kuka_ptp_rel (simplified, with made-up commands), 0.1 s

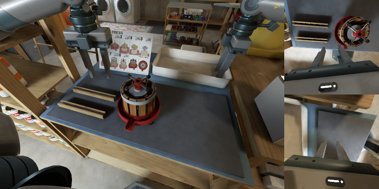R joints 112 30 -103 85 -72 90 -38, 669 -182 259, 0 0 -100, -100 1 0, 40. L joints 109 58 -81 124 113 -104 -98, 456 291 297, 0 0 -100, 20 -98 0, 54. Torso joints 657. Base. Head 17 46. Camera 133 24 583, 66 20 -72, 29 -96 0

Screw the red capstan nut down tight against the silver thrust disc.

END
